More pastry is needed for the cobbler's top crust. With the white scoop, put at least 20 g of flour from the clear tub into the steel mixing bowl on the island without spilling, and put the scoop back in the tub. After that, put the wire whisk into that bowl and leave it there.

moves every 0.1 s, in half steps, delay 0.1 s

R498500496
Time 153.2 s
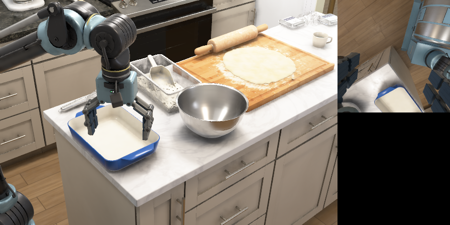C533 R475664482501600500401501514120

R501502518500508500500
R504504552498520502495
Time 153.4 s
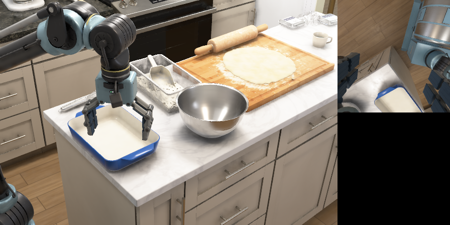C533 R475664482501600500401501514120

R506508580496530502500
R507510592496536502496
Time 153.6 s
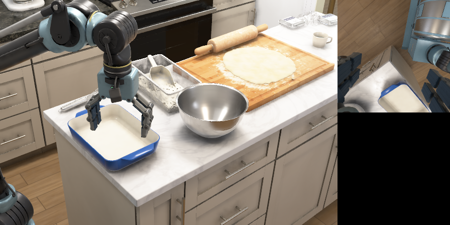C533 R475665490500600498403500523115

R505510596496538502500
R505510596496536502497
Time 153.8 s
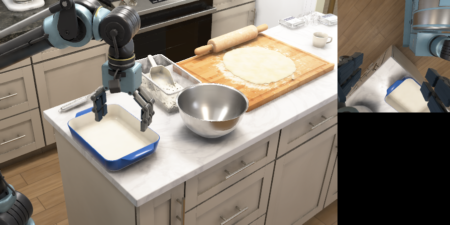C533 R476666500498600496407500537112

R507510598498536502500
R507510598498538502497
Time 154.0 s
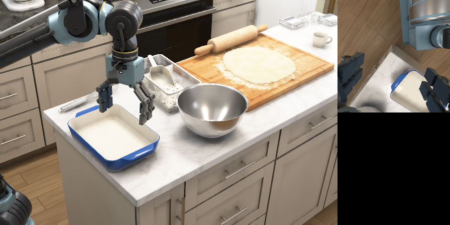C533 R476667511497600494413500549109

R507510596498538502500
R507508596498538502497
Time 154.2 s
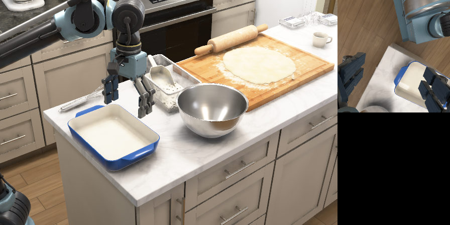C533 R477669522496600493421501561106

R507508598500536504500
R507510598500536504497
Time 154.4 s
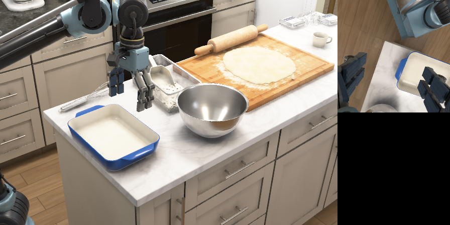C533 R477670532494599492430501571103

R507510598500538504500
R507510598500538504497
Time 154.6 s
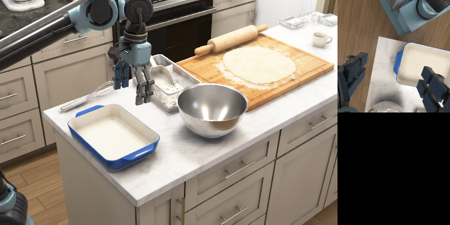C533 R478671543491599492440501580100

R507510598500538504500
R507510598500538506497
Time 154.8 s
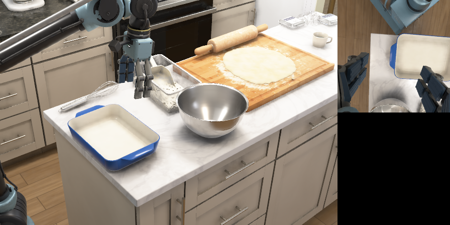C533 R478672554489599492452502588097

R507508598502538506500
R509508598502536506497
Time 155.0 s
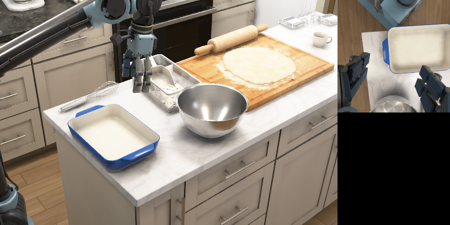C533 R479673565486599493465502594094

R507510600502536506500
R507510600502538506500
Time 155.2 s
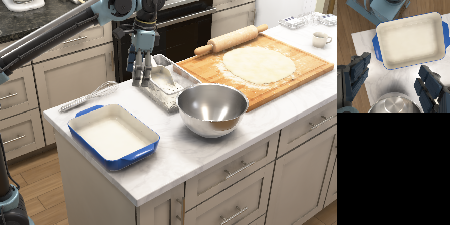C533 R479674575484599495478501598091

R507510598502538506500
R507510598502538506494
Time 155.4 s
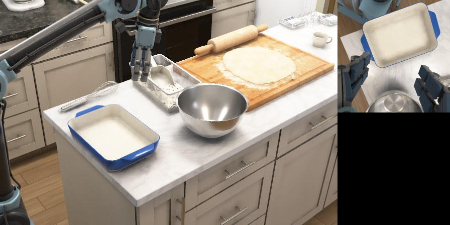C533 R479675586481598497492501600091

R507510600502538506500
R509508600504538504497
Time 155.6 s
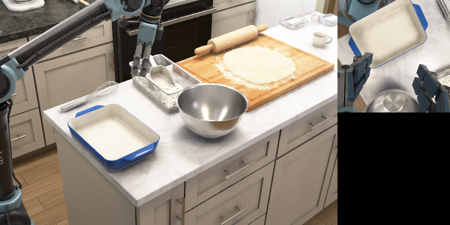C533 R480677597479598500506501600085

R509508600504538504500
R507510600504538506500
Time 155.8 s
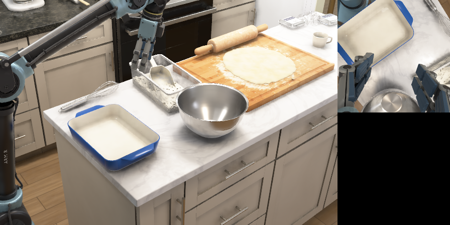C533 R481678608478598503520501598082

R507510600504538506500
R509508600506538504495
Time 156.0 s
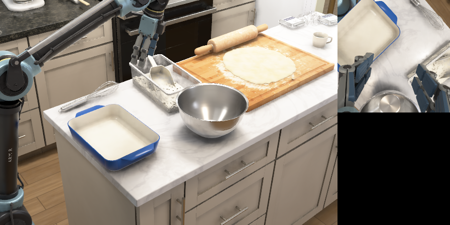C533 R481679619477597507533501594082

R509508600506538504500
R507510600506538506497
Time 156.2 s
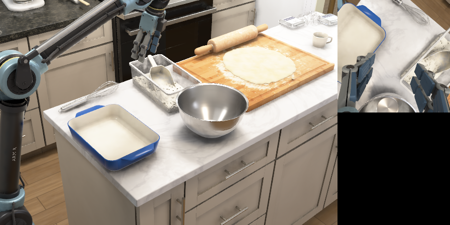C533 R482680630477597511546501589077

R509510600506538504500
R509510600506538504497
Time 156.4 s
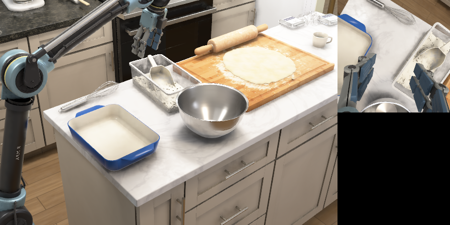C533 R482681641477596516558501581074

R507510600506538504500
R509510600506538504497
